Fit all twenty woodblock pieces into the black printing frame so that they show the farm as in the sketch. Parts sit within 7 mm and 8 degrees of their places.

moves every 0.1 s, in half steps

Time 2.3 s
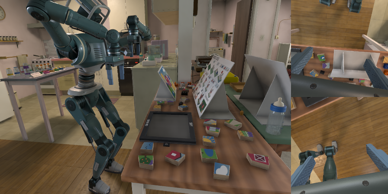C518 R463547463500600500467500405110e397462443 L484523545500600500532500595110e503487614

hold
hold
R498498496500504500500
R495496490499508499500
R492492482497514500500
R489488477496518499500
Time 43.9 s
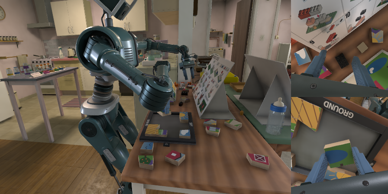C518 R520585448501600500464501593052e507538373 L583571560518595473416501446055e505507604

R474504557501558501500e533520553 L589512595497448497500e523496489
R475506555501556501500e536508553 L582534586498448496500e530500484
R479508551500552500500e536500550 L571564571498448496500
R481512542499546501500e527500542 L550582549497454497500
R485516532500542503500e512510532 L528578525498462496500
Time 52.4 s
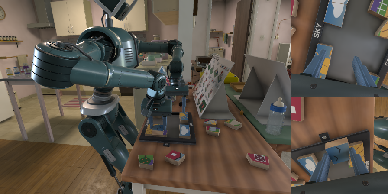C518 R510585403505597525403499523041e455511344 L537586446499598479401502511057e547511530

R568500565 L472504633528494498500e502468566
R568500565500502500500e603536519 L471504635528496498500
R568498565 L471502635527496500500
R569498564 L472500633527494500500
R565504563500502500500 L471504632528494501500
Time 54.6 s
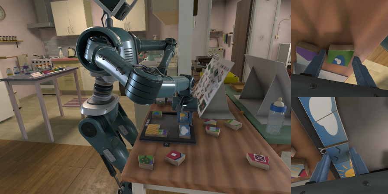C518 R544595434505597524403499524041e499528361 L522597512500596526400500502057e544508559

hold
hold
hold
R501500499500500500519 L500500500500500500488
hold
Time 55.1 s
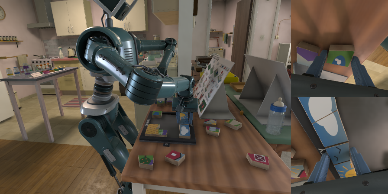C518 R544596434505597524403499524050e499528361 L522597512500596526400500502049e544508559

R500500500
hold
hold
hold
R500488500 L500484500
R500464500 L501454501
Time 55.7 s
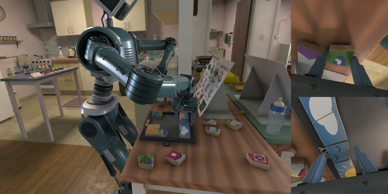C518 R544594434505597524403499525060e499528361 L522595512500597526400500502048e544507559

R485452481497498500500 L498440485500502500500
R460458449494492500500 L489448455500506500500
R442474421492490503500 L485464430500508500500e518484422
R434488409490488502500 L487480416500508500500
R431498406490488502500 L485492412500508500500
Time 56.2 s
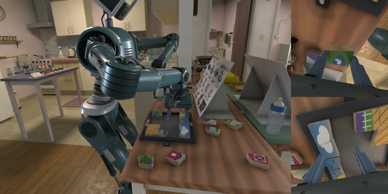C518 R531586417503598518401500517060e485520351 L520584496502597526400500508048e547501547

R431502406489488503500 L482498412500508500500
R432502408489488503500 L482500412500508500500
R431502406489488501500 L483500410500508500500
R432502408489488501500 L483500410500508500500
R432502408489488501500 L485502412500508500500
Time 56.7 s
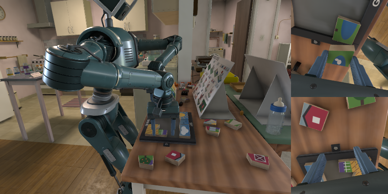C518 R514586394500600509400500507060e458511344 L516584474504596527401500515048e547505521

R432504408489490501500 L485504414499508499500
R434508409490490502500 L484506419499508499500
R444514421490490502500e426474511 L486512431499506501500
R458522442492492500500 L493520448499506501500
R475522465494494500500 L497518468
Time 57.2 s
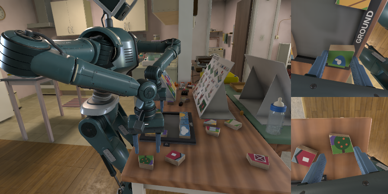C518 R498590372499600500400499497060e436503346 L512588454506596526402500522048e541510503

R488514484 L498512487499502499500
R498508496
hold
R501500501
hold
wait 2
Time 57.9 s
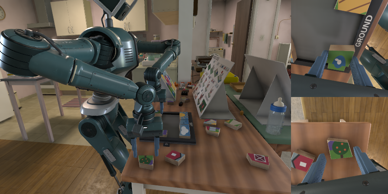C518 R497591371499600500400499496060e435502346 L512589453506596525402501522048e540511502

R500516500 L500518500
R497532500 L500532500
R497532500 L497532503
R500520500 L495522506
R501508501 L496514504
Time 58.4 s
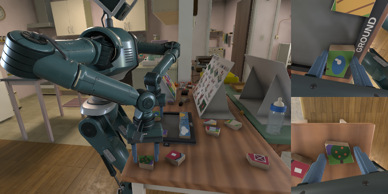C518 R496597371499600499400499496060e438504346 L512594453506596526402501522048e540514501

R500502500 L499508501
L500504500
hold
hold
R500500500500500500487 L500500500500500503507
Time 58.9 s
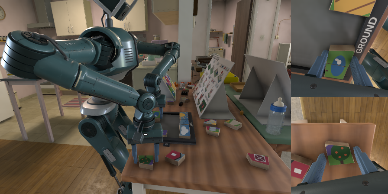C518 R497597371499600499400499496060e438504346 L511596454506596526402501522048e540515501

hold
L500500500500500500500
hold
R500484500 L500488500
R500456500 L500464500
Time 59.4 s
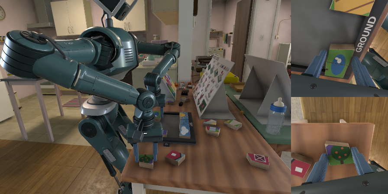C518 R497595371499600499400499496050e438503346 L511594454506596526402500522055e540514502

R504442514500492500500 L518454519
R511448536500480500500 L547462552497500500500
R519462557500470500500 L571476577494500500500
R523478571500466500500 L579490586493500502500
R521492575500466500500 L579498589495500503500
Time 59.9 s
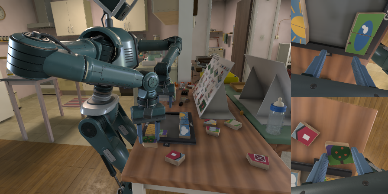C518 R500584382499600499403499477050e440504345 L524586468505597522402500522055e547507521

R521498575500466500500 L579500589496500502500e509478613
R523498577500466500500 L578500590494498500500e499478609
R524500578500466500500 L575500593
R526500576500466500500 L574500595496500502500
R524500575500466500500e597532514 L571500595496500502500
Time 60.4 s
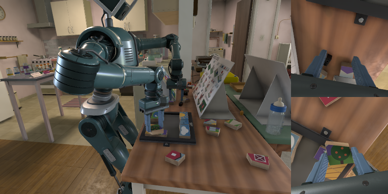C518 R507584405499600499417499445050e463514344 L546586496503599517402499522055e546502552

R523500577500466500500e600530522 L568500598494500500500
R523500577500468500500e599528530 L565500601494500500500
R524500575501468501500 L560500604494500500500
R524500575503466500500 L556500606494500500500
R523500577501466499500 L552500607494500500500
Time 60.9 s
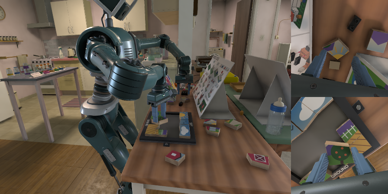C518 R513584423499600499436499423050e489521353 L561587521502599512402500521055e535501578

R523500574500466500500 L545500609496500502500e449498567
R524500575500466500500 L536500613496500502500e447496560
R523498577500466500500 L532500614494500500500
R523498577500466500500 L528500616494498500500
R524502575500466500500 L525500616496498502500
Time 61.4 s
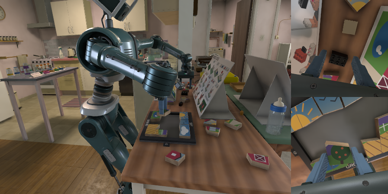C518 R520584446499600499466499406050e510526370 L571587555501600506402500520055e520502594

R524506572500468500500 L527502615496500502500
R521508567501472499500 L528506613494500500500e469504523
R516512554501476499500 L526514598
R512518540501478501500 L523522574497500500500
R508518524501484501500 L518524543
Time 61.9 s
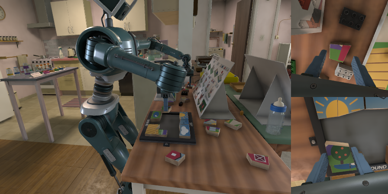C518 R525588461499600499490499401050e521528386 L578590580500600502402499520055e513504600

R505512510 L509516516
L501506501
hold
hold
hold
R499518499 L499512499500502500500
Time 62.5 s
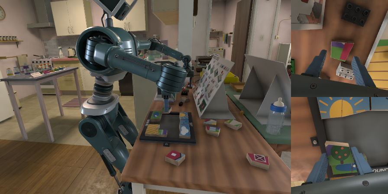C518 R525589461499600499491499400050e521529387 L578592581500600502402499520055e513505599

R499532499 L499524499497502500500
R497532503499500499500 L499526499
R495522506 L501520499
R496514504
R499508501 L500502500
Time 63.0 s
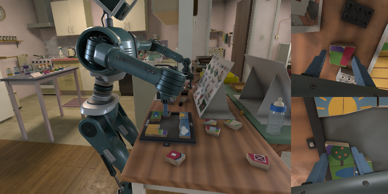C518 R524595462500600499491499400050e520532388 L578597581500600501402499521055e515507598

hold
hold
R500500500500500500507 L500500500500500500486
hold
hold
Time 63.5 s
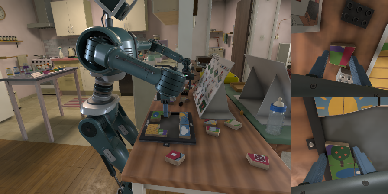C518 R524596462500600499491499400057e520533388 L578597581500600501402500521044e515507598

hold
R500496500 L500496500
R500476500 L499470501
R503458497 L497444495500498500500
R516460485500506500500 L488436457500484500500
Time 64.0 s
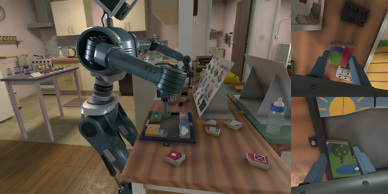C518 R525591462500600499491499400057e521530388 L578591580500600501402500521044e513505600

R529474470500510500500 L475448416501468501500
R540486461500512500500 L469470390501460501500e515484489
R542492459500512500500 L470490380499458501500e530484478
R544496459500514500500 L471498376499458501500
R546498458500514500500 L473500374499458501500
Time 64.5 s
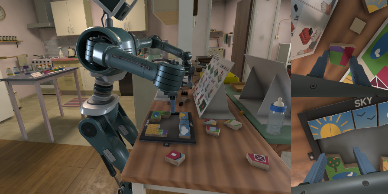C518 R535587452500600499480499402057e518526380 L571583552499600501401500486044e518501596

R544500456500512500500 L470502374499458501500
R543500458500512500500 L466500376499458499500
R544500459500512500500 L460500379499458499500e553490440
R546500458500512500500 L456500378500458500500
R544500456500512500500 L452500382499458501500
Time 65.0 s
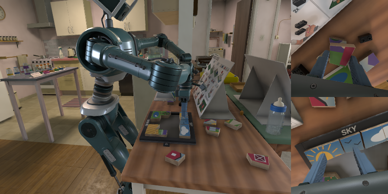C518 R545587442499600499470499405057e514524374 L563584522500600501411500454044e532500581

R543498458500512500500 L448500384499458501500
R544500459500512500500 L444500389500456500500
R546500458500514497500 L441500389500456500500
R544500456500514497500 L438500389499458499500
R543502458500512500500 L435500389499458499500e531504393
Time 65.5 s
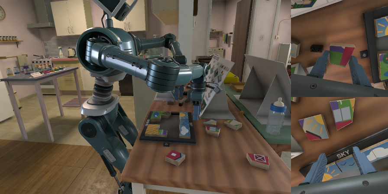C518 R558587429500600499457499409057e512523371 L547583488500600500439500421044e544501557

R542504459500512500500 L431500394500458500500
R539508462500512500500 L430500395499458501500
R536510465500510500500 L429504397499458501500
R531512471500508500500 L433506401500460500500
R524514479500508500500 L443516417500464500500
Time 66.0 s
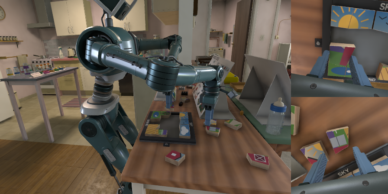C518 R568589419499600499449499414057e512523371 L528584459500600501473501404044e547505527

R515516486499506499500 L458522442499472499500
R508512494499504499500 L478518470499484499500
R501508499 L494510492
hold
hold
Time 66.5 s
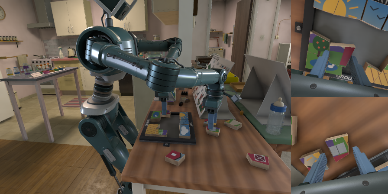C518 R570592417499600499446499416057e513524372 L523588451501600500486500401044e546508517

R500500500 L500500500
hold
hold
R500512500 L500516500
R500524500 L500532503
R500526500 L499528504
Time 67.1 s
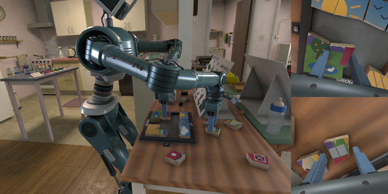C518 R570595417499600499446499416057e513525372 L522592451501600500485500401044e546510517

R500518500 L496516507
R500510500 L498510506
L499508501
hold
hold
hold
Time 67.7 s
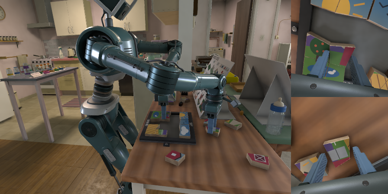C518 R570597417499600499446499416057e513526373 L522594452501600500485500401044e545512517

R500500500500500500485 L500500500500500500510
hold
hold
hold
R500484500 L500490500
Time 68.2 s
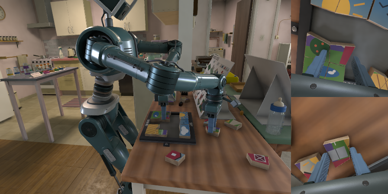C518 R570597417499600499446499416045e513526373 L522594452501600500486500401054e545512517

R500454500 L500474500
R486438501500512500500 L513466522500506500500
R461446505500534500500 L533468556500516500500e512466562
R440464511500550500500e488492481 L550478585500522500500e512466591
R426480514500556500500e468494466 L558490600500526500500e505474606
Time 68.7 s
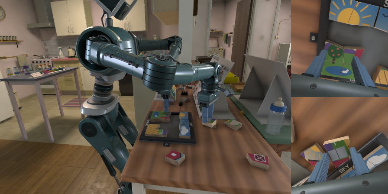C518 R565586418499600499433499426045e509521368 L527587460501600500478500402054e548505529

R419492513500556500500 L560498604501526501500e496482606
R417496512501556501500 L561500603501526501500e489482608
R417500512501556501500 L561500603500526500500
R419500513500556500500 L560500604500526500500
R417504512499556501500 L558502603503526500500
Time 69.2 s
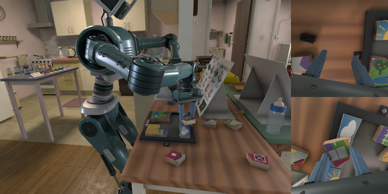C518 R541584422500600499403500474045e500522360 L544587491500600500453500412054e544501559

R420502512500556500500 L560500601503526500500
R424506513501552501500 L560502601500526500500
R430508513500548503500 L560506601500526500500
R443512510499542501500 L552514586501524499500e469498547
R458518505500536500500 L541524566501520499500
